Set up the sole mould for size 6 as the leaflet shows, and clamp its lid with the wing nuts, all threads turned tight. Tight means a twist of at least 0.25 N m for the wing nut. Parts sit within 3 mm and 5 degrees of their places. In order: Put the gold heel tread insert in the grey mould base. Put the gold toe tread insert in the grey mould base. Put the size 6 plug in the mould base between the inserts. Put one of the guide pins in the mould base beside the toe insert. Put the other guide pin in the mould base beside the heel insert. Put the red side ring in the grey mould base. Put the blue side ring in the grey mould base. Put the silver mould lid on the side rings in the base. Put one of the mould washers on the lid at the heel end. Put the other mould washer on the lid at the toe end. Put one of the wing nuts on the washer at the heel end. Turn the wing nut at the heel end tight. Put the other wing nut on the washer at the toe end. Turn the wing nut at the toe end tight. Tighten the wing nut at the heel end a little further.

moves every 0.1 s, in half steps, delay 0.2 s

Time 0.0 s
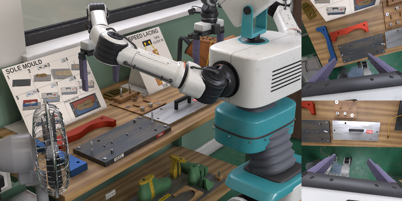C522 R558655739500600500573500568128e629600759 L454655679500600500573500568128e471599607

hold
L506496493
L514490483
L530480468
L543470452
L552462440
L557458435
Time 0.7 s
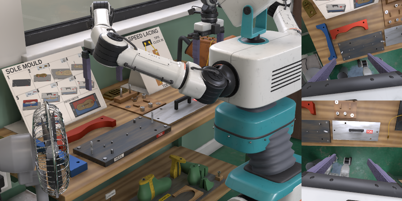C522 R558655739500600500573500568128e629600759 L462650671500600500573500568128e471598599

L560458433e513492441
L560458431
L560458431
L560460433
L555462438
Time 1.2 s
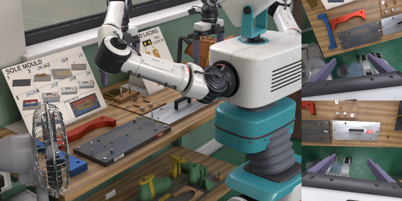C522 R558655739500600500573500568128e629600759 L477639654499600501573500568128e474598583

L549466445e515496469
L538474457
L525482471
L514490485
hold
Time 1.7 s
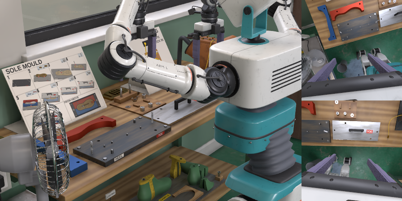C522 R558655739500600500573500568128e629600759 L489631640500600501573500568128e477598574

hold
L500500500
B500500502
B501500507
B503500513
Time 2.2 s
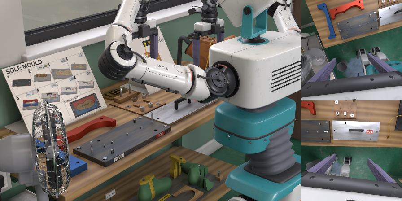C522 R558655739500600500573500568128e629600759 L489631640500600500573500568128e478598574

B505500520
B506500527
R498500500 L500500498 B507500534
L500500498 B508500540
B510501545
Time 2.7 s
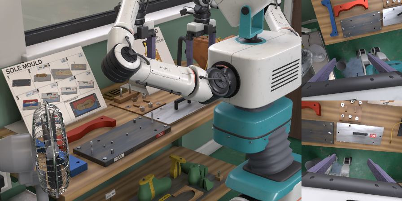C522 R545655737500600500566500575128e616600763 L488630631500600500566500575128e482598566

B511501550
B512501556
L500500498 B513500561
B514500565
R498500500 B515501568
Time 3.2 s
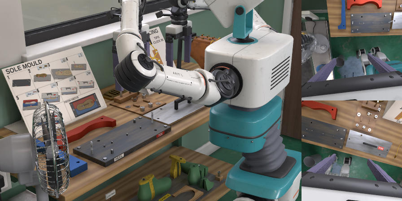C522 R522655729500600500550500586128e585600769 L486631614500600500550500586128e494598548

B515502572
B516501575
L500500498 B516501578
B517501580
B517501581
